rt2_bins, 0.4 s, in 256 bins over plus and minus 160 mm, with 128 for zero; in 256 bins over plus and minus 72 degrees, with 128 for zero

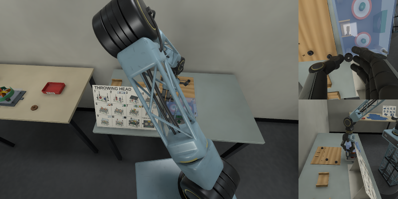R 611 -14 972, 0 1 -100, -92 39 0, 26, tips 0 -25 176, 30 18 178, 0 25 178, -30 19 177. Base. Camera 15 194 1714, 61 -8 -79, -12 -99 0

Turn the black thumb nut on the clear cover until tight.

0 128 128 128 128 128 128 199 128 126 128 128 134 128 128 129 128 128 132 129 128 128 128
